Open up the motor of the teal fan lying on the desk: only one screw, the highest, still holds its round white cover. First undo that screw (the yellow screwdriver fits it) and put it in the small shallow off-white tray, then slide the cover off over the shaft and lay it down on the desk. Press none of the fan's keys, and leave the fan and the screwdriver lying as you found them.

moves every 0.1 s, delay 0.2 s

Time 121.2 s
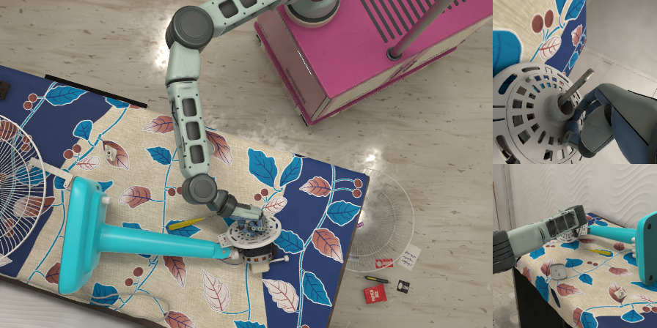C584 R510810231531537413593506536000t515531589i516546591m506537556r491534550l482533545e465786365

R501499500498493519500t500503500i500496499
R502499500499493519500
R501499500499495515500
hold
Rt499502499m500499501r500500501
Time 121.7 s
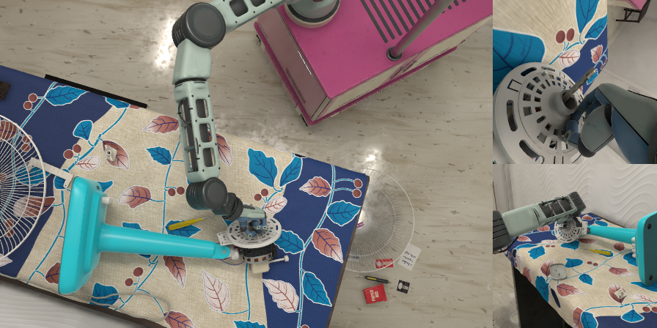C584 R510811231527545415579540546000t515531590i516545591m506538554r491535548l482535544e472774362

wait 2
Rt500501499i501498499
Rt500501500i500500501m500501499r500500499
Rt500499500i500502500
Rt500497500i499503500
Rt500496500i499505500
hold
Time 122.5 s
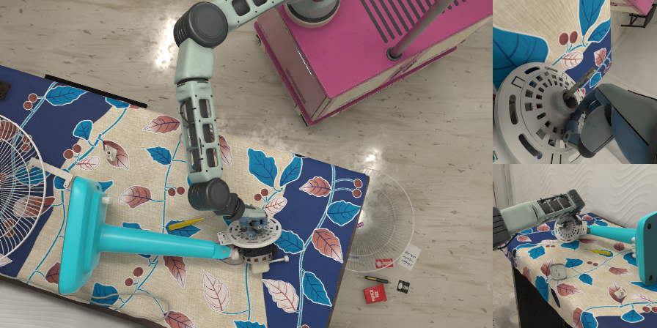C584 R509811231527545415577543547000t515530590i516546592m506538554r492535548l482535544e474772362

R501499500t500496501i499504501
hold
Rt500497501
Rt500497501i500502501
hold
hold
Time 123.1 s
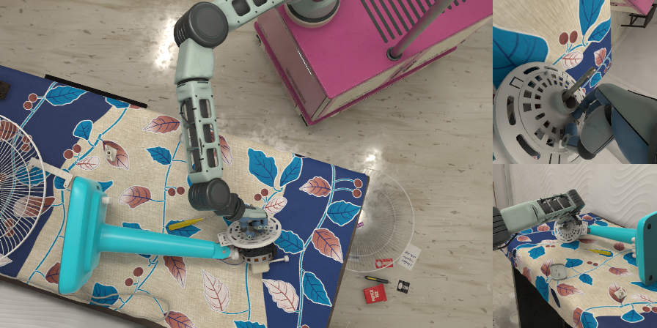C584 R510811231527545415577543547005t515526589i515550591m506538554r492535548l482535544e474772362

R500495509t500498502
R499490519
R498485524t500502501i500501500m500499503r500500501l500499502
R497483525m500500505r500500503l500499503
R495479529502502498500m500500505r500499503
R491477530504506496500t499501499m500500505r500497503l500500503
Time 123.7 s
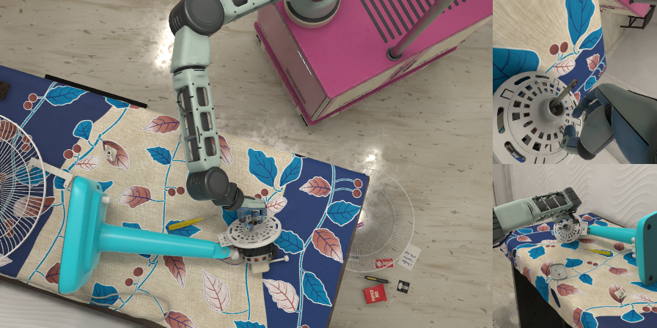C584 R509806239526545415577543547008t515525591i515552592m506537555r492535548l481534545e471768368

R484485523508512491500m500499504r500499504
R480496513511517486500r500500504
R477503506513519484500l501500501
R476505503514520484500
R476506502514520484500r500500501
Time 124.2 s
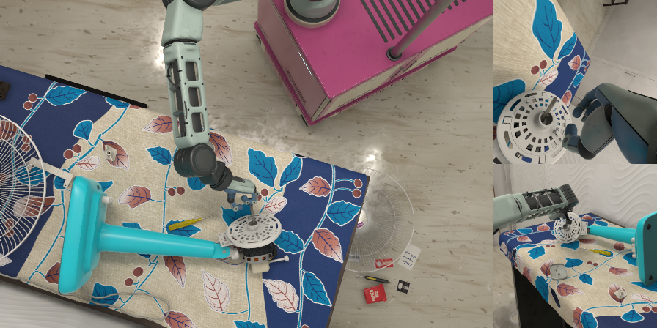C584 R500800250517554417591524534006t515526590i515553592m506537562r492534554l481534548e468761382

R476506501514521483500l500500501
R476506501513521484500
R475506501513521484500l500499501
R475506502514521484500
R476506502514520484500
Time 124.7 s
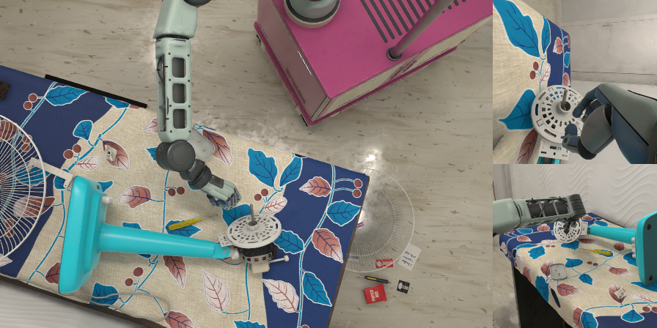C584 R488804251507569428600492502006t515526590i515553592m506536562r492534555l482534549e466761385

R476506501513520484500
R475506501513521484500
R474506501514521484500
R475506501514520484500
R475507501514521484500
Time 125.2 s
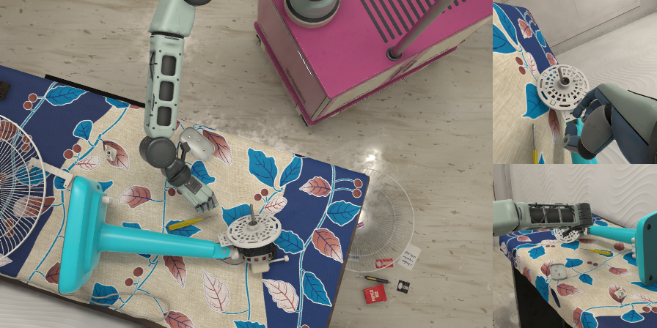C584 R472809252507586449582466455006t515526590i515553592m506536562r492534556l482533550e467759386

R475507501513521484500
R474506501513521484500
R474506501514521485500
R477505501512518487500
R482504501509514489500
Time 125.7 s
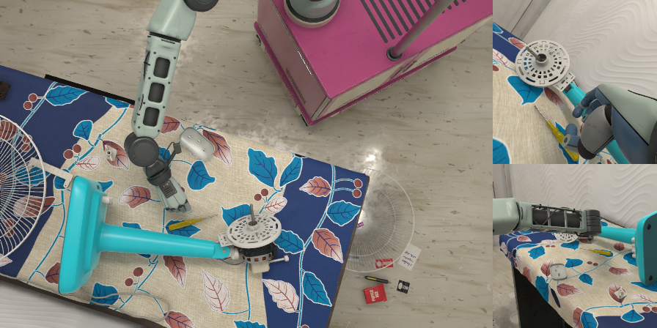C584 R460813253518593467550463422006t515526590i515553592m506536562r492534556l482533550e470758383

R490503501505508494500
R498500501502503498500
hold
hold
hold
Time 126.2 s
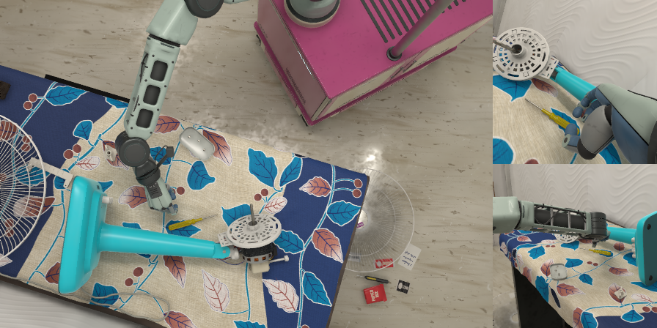C584 R452816254527593476526469408006t515526590i515553592m506536562r492534556l482533550e472757380

Rt500497504i499504505m499500504r500500501
Rt500488512i499515512m499501518r500498510l501499503
Rt499474514i501528513m498519535r499508532l501500521
Rt501471510i502528507m498547538r497535545l498520539
Rt499476502i504521500m499546525r498557534l493549534
Rt499486498m500535508r499545516l493553515
Rt498493498m500516500r500524501l497534499
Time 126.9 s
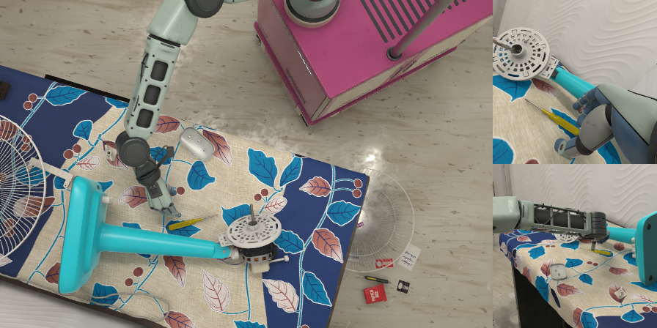C584 R452816254527593476526469408038t514509604i514574606m504544589r491534577l483530563e472757380

Rr500510499l500515494
Rl500506497
hold
Rr500501499
hold
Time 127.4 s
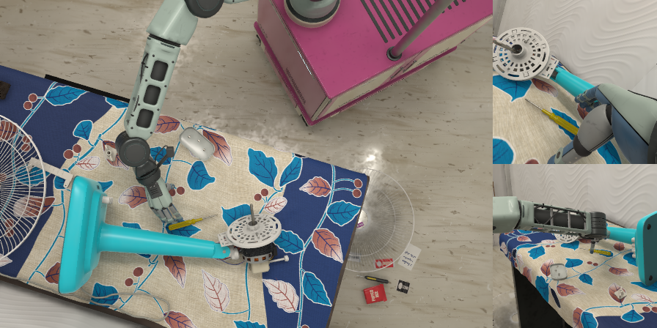C584 R452816253527593476526469408081t513489603i518589604m503589606r489589603l477585587e472757380

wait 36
R501500499t500506501i500496501m500498499r500497500l500498501
R501501497499500500500t500516501i500486501m500490499r500488500l500491504
R501502497t500516501i500485501m500489500r500487500l500490505
R501502497t500513500i500488500m500487500r500488500l500488503
R502502497499500500500t500513500i500489500m500487500r500488500l500488501
R502502497t500513500i500488500m500488500r500487500l500488500
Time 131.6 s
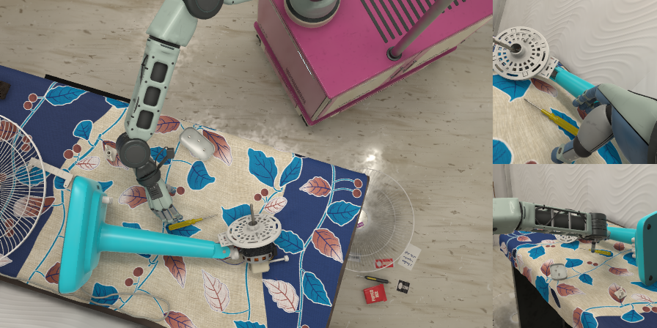C584 R452816252527593476526469409065t513502604i518577606m503581605r489580602l477578591e471758380

R501502497t500507500i500489500m500488500r500488500l500496500
R501502497t500504500i500495500m500495500r500495500l500496500
R501502497499500500500t500502500i500497500m500495500r500496500l500498500
R501502497i500498500m501500500
R501502498t500506499i500495499m500498500
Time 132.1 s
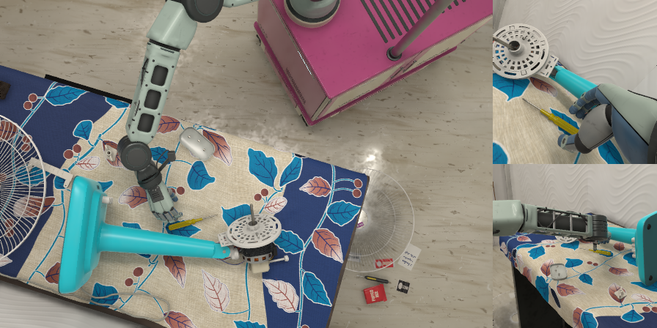C584 R452818251527593475526468409034t513516604i518562605m503564605r489564602l477565592e471760378

R502502497t500501500i500499500r500499500
R502501497499500500500t500505500i500498500m500498500
R502502497t500498500i500502500
R501503496t500498500i500502500
R502505494
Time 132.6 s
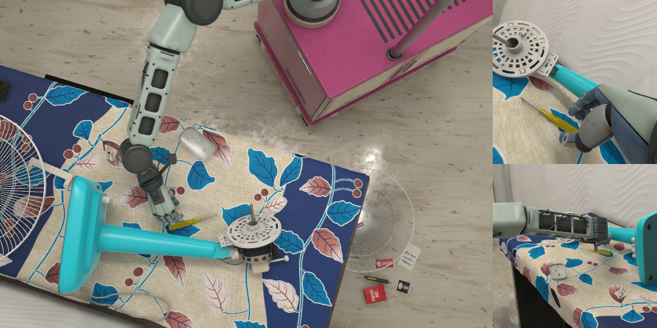C584 R453820249527592474526467409028t513520604i518559605m503562605r489561602l477563592e470762377

R503506494
R503506493
R503506493
R503507494
R502508493
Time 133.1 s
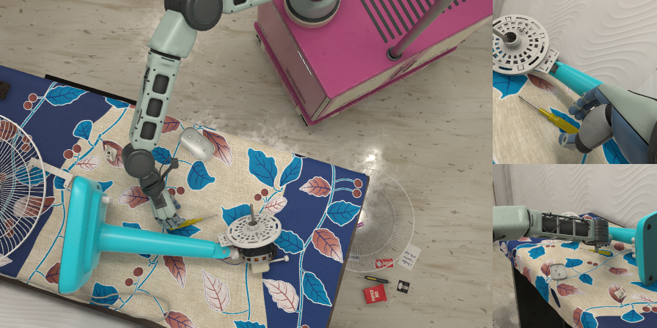C584 R454823245527592473526466409030t512518604i518560605m504561605r489561602l477563592e470764374

R503509492
R503509492502500501500
R503508493504500501500
R503508493509500502500
R502508494513500504500
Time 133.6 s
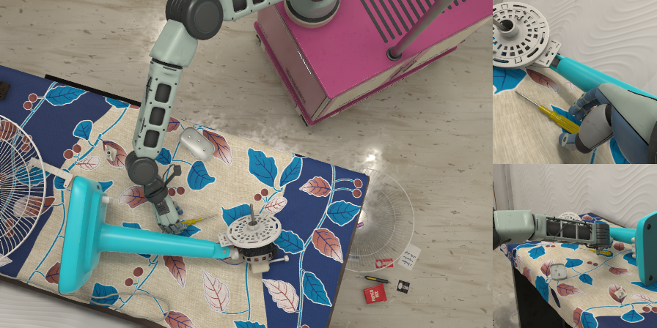C584 R455828241527593475526468409030t512518604i518561605m504561605r489561602l477563592e471768370

R503506495515500505500
R502507497514500504500
R502506498509500502500t499499501
R501505499
hold
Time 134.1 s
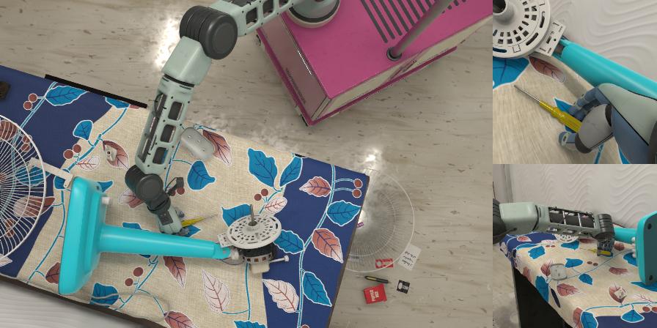C584 R455832239522597493527488404030t513519604i518561605m504561605r489561602l477563592e480768357

hold
R502504499t499503500i500495500m500495500r500495500l500495500
R502503498
Rt499504500i500495500m500495500r500495500l500495500
Ri500495500m500495500r500495500l500495500
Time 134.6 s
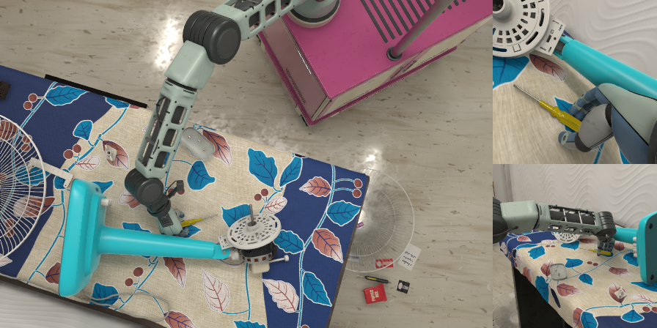C584 R455832239520598499527493404029t514519604i518560605m504561605r489561602l477563592e481769356

R502503499t499504500i500495500m500495500r500495500l500495500
Rt499504500i500495500m500495500r500495500l500495500
Rt499505500i500494500m500495500r500495500l500494500
Rt499505500i500495500m500494500r500495500l500495500
R502503500t499506500i500494500r500495500l501494500
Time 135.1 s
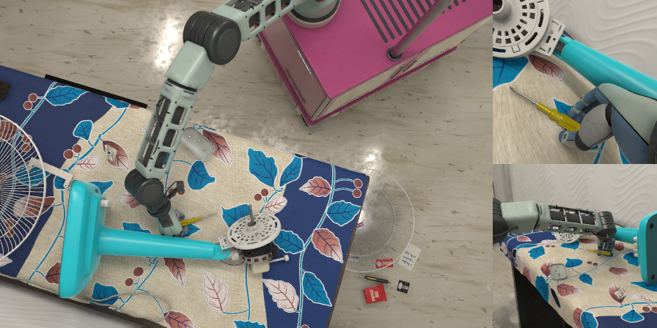C584 R455832239521598499526493404019t514521605i518552605m504554606r489552602l476553592e481769355

Rt499507500i500494500m500499500r500495500l501494500
Rt499505499i500497499m500498499r500494500
Rt500518495i499491497m500493498r501497499l500496500
Rt502530489i498484493m500489496r501495498l500497500
Rt503537483i498480491m500489496r501494497
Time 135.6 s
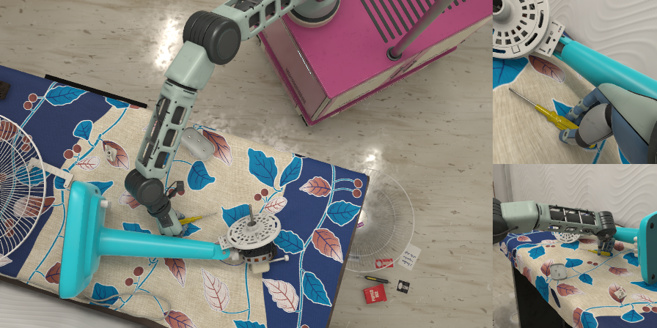C584 R455832239521598498527493404015t514522606i518546607m504552606r489546603l477545592e481769355

R502503499500499500500i499480490r501495498l501498499
Rt503535483i501479490l501498499
Ri499478490m501492496
R502502500499500500500t502536483m501491496
R502500502494500498500
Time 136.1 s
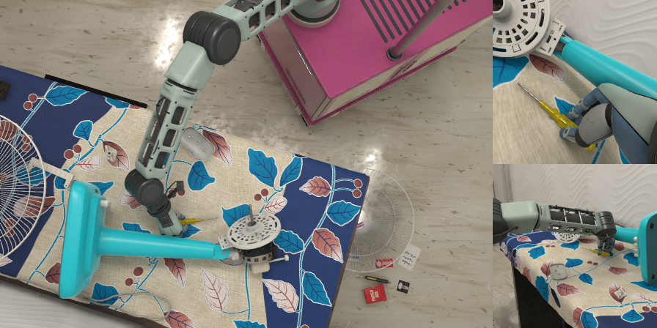C584 R455832239520598498527493404009t515525605i518547606m503546605r490544602l477541591e481769355

R501496505488499496500
R499490510485500496500
R497483513486500496500t501533485i498478491r500497499
R496476517491500498500t500528489i499481493m500493497r500498499
R495472520
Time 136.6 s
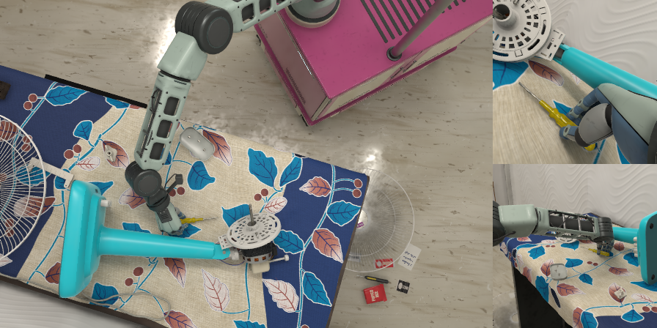C584 R455830240525596484527478406009t515525605i518547607m504546605r490544602l478541591e475767364

R495467521501500500500r500497499
R494466520503500500500e511476511
R496471516503500501500e511480506
R498479511503500501500
R499489506
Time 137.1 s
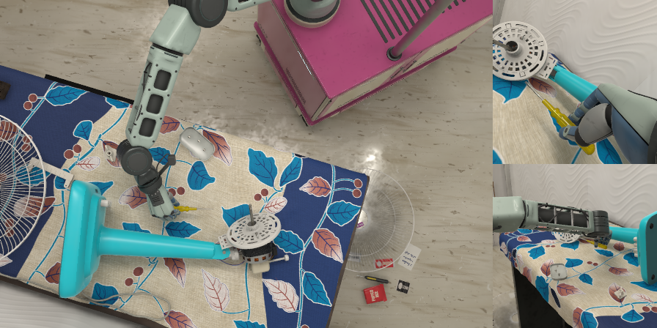C584 R453817249526594478526471408009t515525605i513547606m504545605r490542601l478541591e474757375

hold
hold
hold
Ri503488496l503498498
hold
Rl503498498
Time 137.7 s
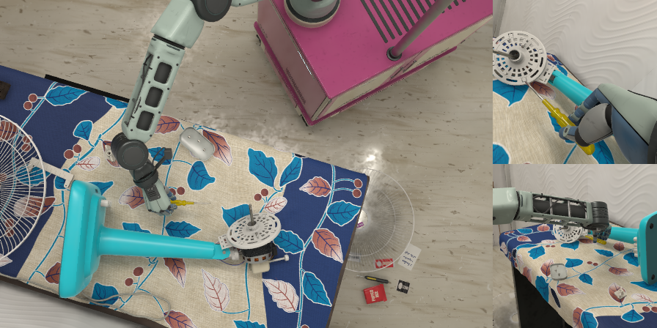C584 R452810253525595481526474407009t515525605i513547606m504545605r490542601l478541591e476754377

Rt499529489i501487496l502497498
Rr501498499l501497498
Ri500490497l501498498
Rt500529488l501499498
hold
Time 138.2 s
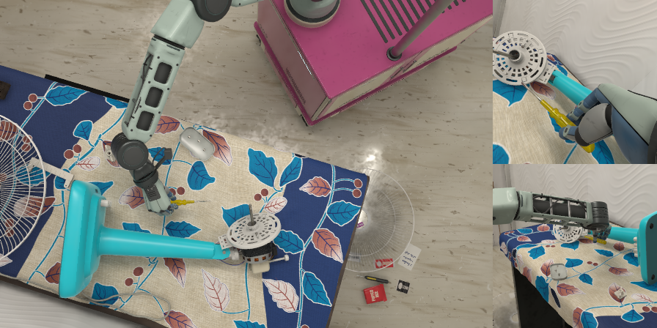C584 R452810253525595481526474407009t515525605i516547607m504545605r489543602l482537588e476754377

hold
R511495504501508502500
R522491508502517503500
R528487511503521504500
R528489512504522505500
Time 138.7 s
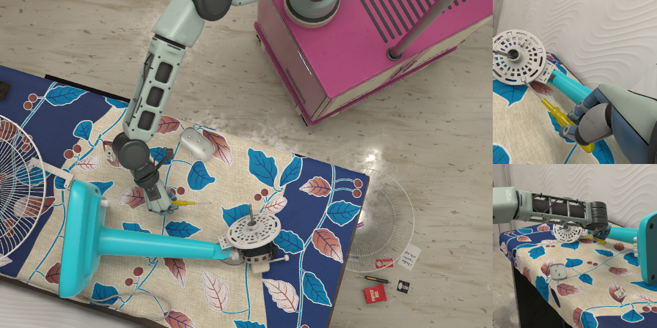C584 R452810253525595481525475407009t516526605i516549607m504546606r490543602l483536586e478751378

R529488512504522505500
R527488511503522505500
R527488511503522505500
R528488510503521505500e566472493
R525489509503518504500e559480493
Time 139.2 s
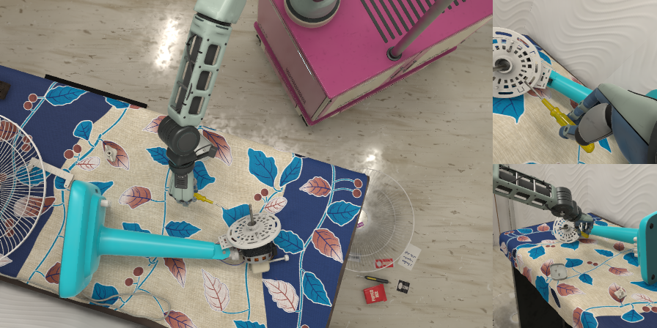C584 R468804259508598480484482403009t516526605i516549607m504546606r490543602l483536586e504727383

R521490507503516503500e552487492
R519492506503514503500e548491491
R519492506502514503500e547493492
R520492506502514503500e545495493
R520492506503514503500e541497494
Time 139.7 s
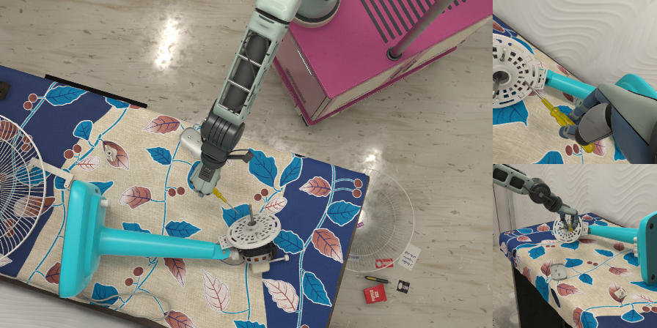C584 R478800263496599484456484412009t516526605i516549607m504546606r490543602l483536586e534716380

R521492507503516503500e539499495
R525490508503519504500e540500496
R526489509504520504500
R527490509504522504500
R526493504504521504500
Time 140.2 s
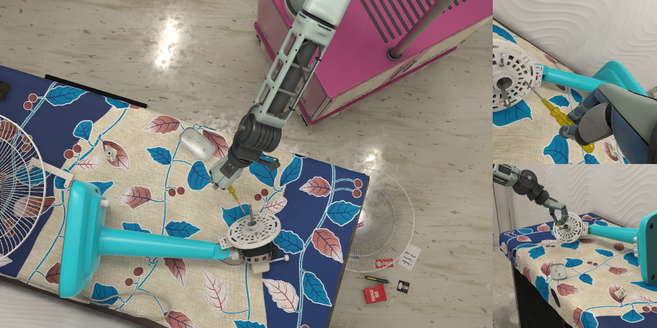C584 R490796267486599492431485430009t516526605i516549607m504546606r490543602l483536586e557715378

R525498497504518504500
R518504490503513503500
R511509484
R505511482500502501500
R503511482
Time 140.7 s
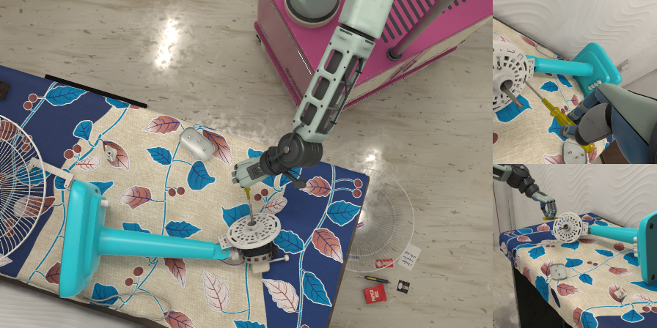C584 R502793269479598504413483454009t516526605i516549607m504546606r490543602l483536586e572719372

R503508487
hold
hold
R500499501
hold
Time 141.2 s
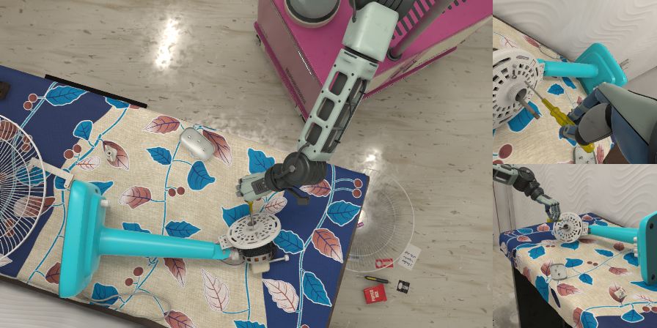C584 R504799260478597505411482457009t516526605i516549607m504546606r490543602l483536586e574724364

hold
hold
R500498502
hold
R500498501
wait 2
R502499499501500498500
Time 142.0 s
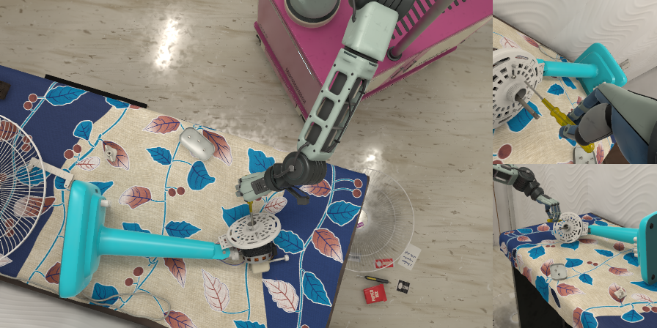C584 R504799260478597505411482457009t516526605i516549607m504546606r490543602l483536586e574724364

R503500497502500496500
R503501496502500495500
R503501495502500496500
hold
R501499500500500499500
R501498501
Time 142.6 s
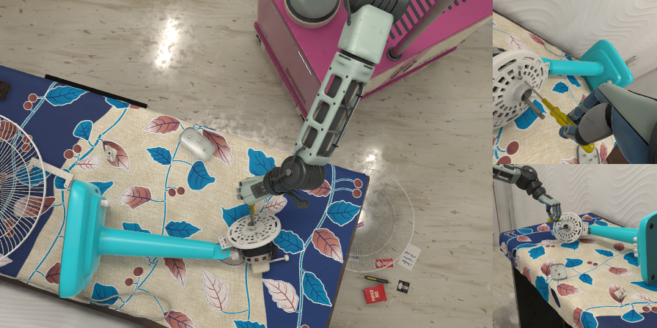C584 R505800259484598508410489457009t516526605i516549607m504546606r490543602l483536586e571725362

hold
hold
R500499500
R501499499
R501499498
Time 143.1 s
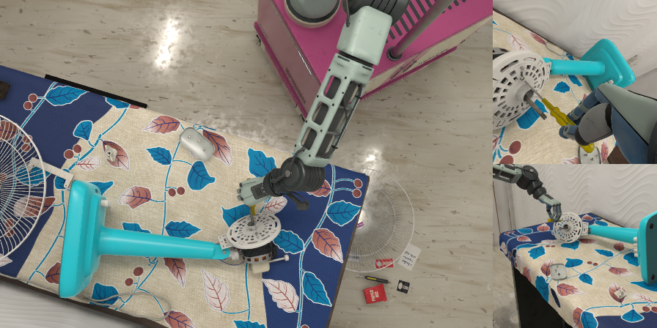C584 R506800258485599508410490457009t516526605i516549607m504546606r490543602l483536586e571725362

R501499498
R501500498
R501500498
hold
hold
